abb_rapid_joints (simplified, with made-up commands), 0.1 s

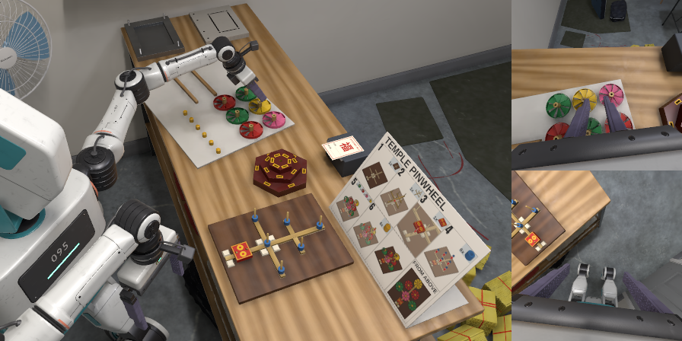R joints 121 7 -87 86 -59 98 -98, 371 32 236, 0 0 -100, 0 -100 0, 128. L joints 82 113 -76 61 87 -67 6, 191 886 112, 28 41 -87, 84 -55 1, 33. Torso joints 257. Base. Camera 782 -337 1160, -31 62 -73, 90 44 0
T_ROB_R: MoveAbsJ [121.5,7.0,-87.4,86.3,-59.0,97.7,-97.9], v10, fine, tool0;
T_ROB_R: g_MoveTo 128.0;
T_ROB_L: MoveAbsJ [82.0,112.9,-76.4,61.1,87.1,-67.1,6.0], v10, fine, tool0;
T_ROB_L: g_MoveTo 32.9;
Set_torso [257.0];
Set_base [0.0,0.0,0.0];

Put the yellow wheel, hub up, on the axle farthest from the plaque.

T_ROB_R: MoveAbsJ [121.4,7.0,-87.5,86.2,-59.0,97.7,-97.9], v10, fine, tool0;
T_ROB_L: MoveAbsJ [85.0,109.3,-81.7,49.9,90.4,-62.0,-2.0], v500, fine, tool0;
